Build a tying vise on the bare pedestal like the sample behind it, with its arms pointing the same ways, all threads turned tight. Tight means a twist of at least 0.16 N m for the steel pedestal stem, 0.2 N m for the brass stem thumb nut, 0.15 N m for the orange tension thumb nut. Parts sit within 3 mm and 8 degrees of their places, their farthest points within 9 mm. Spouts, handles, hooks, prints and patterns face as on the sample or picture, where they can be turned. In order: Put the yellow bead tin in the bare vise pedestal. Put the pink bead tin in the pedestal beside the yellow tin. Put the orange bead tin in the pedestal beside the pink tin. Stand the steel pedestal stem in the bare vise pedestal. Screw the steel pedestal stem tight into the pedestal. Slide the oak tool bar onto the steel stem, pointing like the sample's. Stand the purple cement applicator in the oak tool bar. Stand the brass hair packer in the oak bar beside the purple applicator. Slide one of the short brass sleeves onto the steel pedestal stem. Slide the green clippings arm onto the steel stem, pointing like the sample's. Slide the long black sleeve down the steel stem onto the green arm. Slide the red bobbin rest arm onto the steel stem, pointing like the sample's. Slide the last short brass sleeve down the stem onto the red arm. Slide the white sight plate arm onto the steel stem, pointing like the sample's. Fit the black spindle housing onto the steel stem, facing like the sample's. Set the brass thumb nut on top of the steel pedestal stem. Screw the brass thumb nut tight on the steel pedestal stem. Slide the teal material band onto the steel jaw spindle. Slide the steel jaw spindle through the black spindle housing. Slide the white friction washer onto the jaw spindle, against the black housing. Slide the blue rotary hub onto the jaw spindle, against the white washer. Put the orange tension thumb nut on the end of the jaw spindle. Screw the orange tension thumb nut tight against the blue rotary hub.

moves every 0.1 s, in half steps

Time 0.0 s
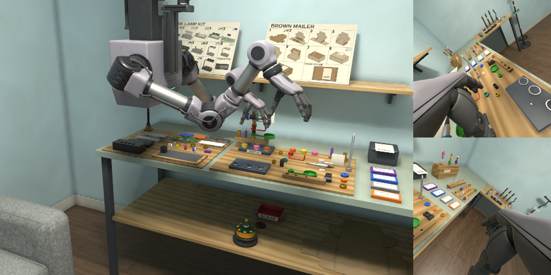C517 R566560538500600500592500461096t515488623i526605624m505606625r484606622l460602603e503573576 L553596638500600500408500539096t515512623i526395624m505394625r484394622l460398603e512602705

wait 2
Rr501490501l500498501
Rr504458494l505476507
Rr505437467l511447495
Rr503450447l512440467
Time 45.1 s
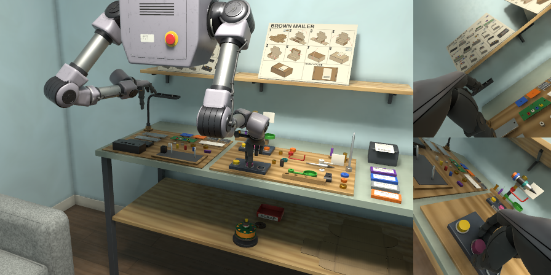C517 R545628603499600500505500600038t515520624i523573626m505574625r489540566l473538559e505561512 L428578675519586547466550420096t515512623i526395624m505394625r484394622l460398603e372550562

R500484500t500498500i500502500m500501500
R502468502
R514456514t500499500i500501500
R530454531
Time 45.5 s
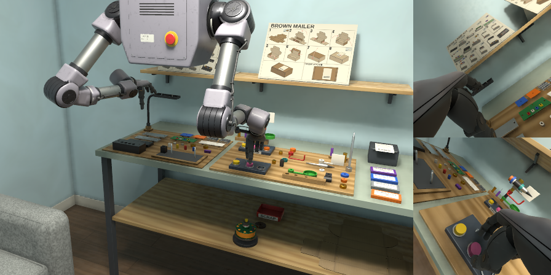C517 R546623604499600500505500600041t515519624i523575626m505575625r489540566l473538559e506561512 L428578675519586546466550420096t515512623i526395624m505394625r484394622l460398603e372550562

R551462552500498500500
R567476568500496500500
R576488576500496500500
R576494578500494500500
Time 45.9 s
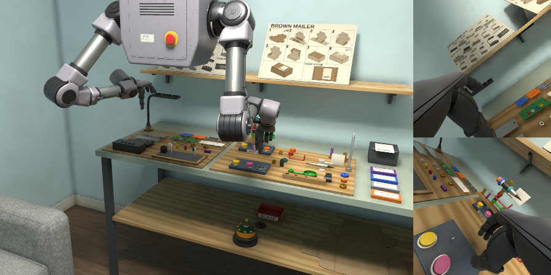C517 R559617617499600500503500600041t515519624i523575626m505575625r489540566l473538559e523567522 L428578675519586547467550420096t515512623i526395624m505394625r484394622l460398603e372550562

R574498575500494500500
R574498575500492498500
R574500575500490498500
R574502575502490500500
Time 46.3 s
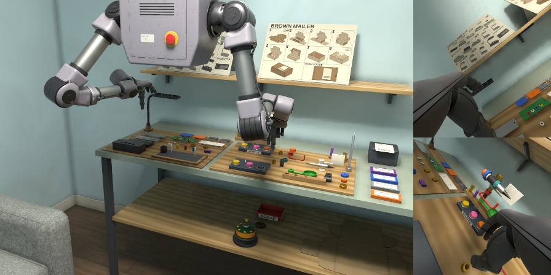C517 R574617632499600499497501600041t515519624i523575626m505575625r489540566l473538559e540570538 L428578675519586547466550420096t515512623i526395624m505394625r484394622l460398603e372550562

R576504578502488500500
R574506575500488498500
R574508575500486498500
R572512575500484498500
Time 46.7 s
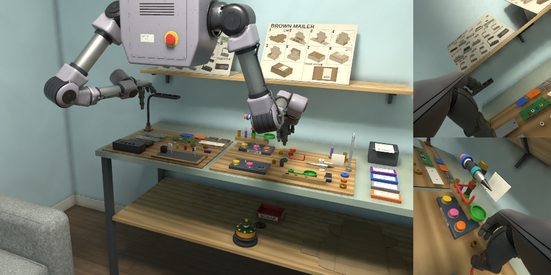C517 R590618648499600499488501599041t515519624i523575626m505575625r489540566l473538559e552568557 L428578675519586547467550420096t515512623i526395624m505394625r484394622l460398603e372550562

R574518575502482498500
R570522573502482498500
R555528554500482498500
R537530538500484498500
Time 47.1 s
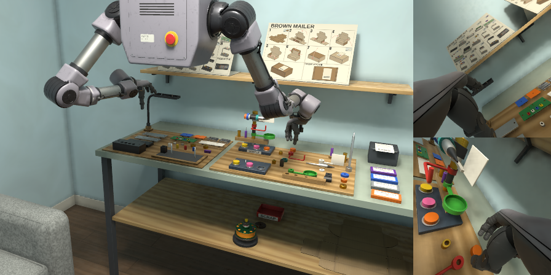C517 R604623663500600500475500597041t515519624i523575626m505575625r489540566l473538559e562560579 L428578675519586547467550420096t515512623i526395624m505394625r484394622l460398603e372550562

R516524516
R504510503500498500500
hold
hold
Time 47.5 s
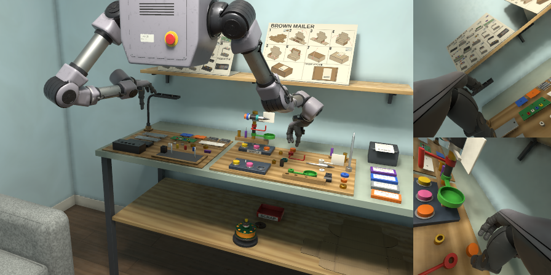C517 R606626665500600500471500596041t515519624i523575626m505575625r489540566l473538559e564557585 L428578675519586547466550420096t515512623i526395624m505394625r484394622l460398603e372550562

hold
hold
hold
hold
R498512500
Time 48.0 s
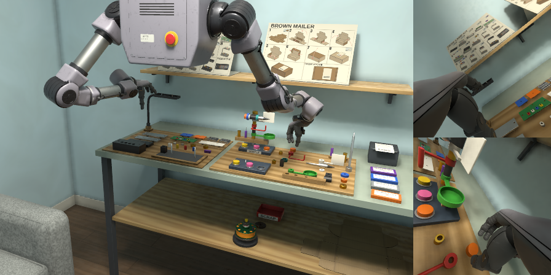C517 R606626665500600500471500596041t515519624i523575626m505575625r489540566l473538559e564557585 L428578675519586547466550420096t515512623i526395624m505394625r484394622l460398603e372550562

R496524497498498500500
R496526497
R498522500
R500520500
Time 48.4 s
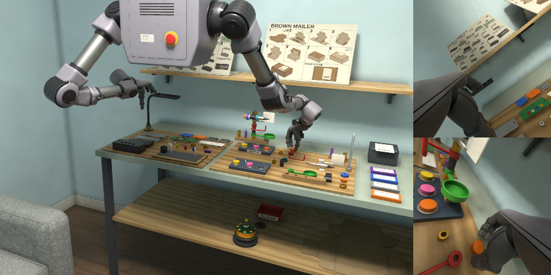C517 R605631665500600499470500595041t515519624i523575626m505575625r489540566l473538559e563556587 L428578675519586547466550420096t515512623i526395624m505394625r484394622l460398603e372550562

R502518500
hold
R500502500
hold
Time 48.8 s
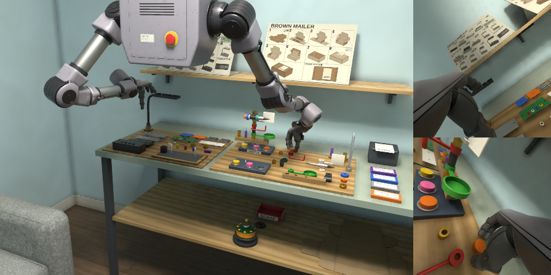C517 R605633665500600499470500595041t515519624i523575626m505575625r489540566l473538559e563555589 L428578675519586547467550420096t515512623i526395624m505394625r484394622l460398603e372550562

hold
Rt500502500i500498500m500499500
Rt500506500i499494500m500495500
hold
Rt500505500i499494500m500496500
Rt500504500i499494500m500496500
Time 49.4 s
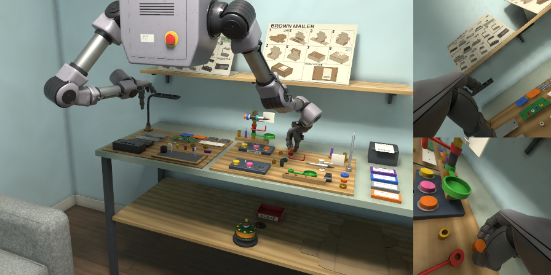C517 R605633665500600499470501595029t515525624i522569626m505570625r489540566l473538559e563555589 L428578675519586547466550420096t515512623i526395624m505394625r484394622l460398603e372550562

Rt500504500i499494500m500496500
Rt500504500i499494500m500496500
Rt499500500i500498500m500495501
Rm500495500
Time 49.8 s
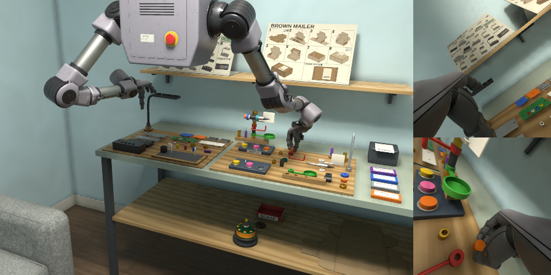C517 R605633665500600499470500595023t515527625i522564626m505565626r489540566l473538559e563555589 L428578675519586547466550420096t515512623i526395624m505394625r484394622l460398603e372550562

Rt500504499i500496499m500500499
Rt501510498i500494499m500499499r500500498l500500499
Rt502512497i500494498m500499498r500500497l500500497
Rm500497499r500500497
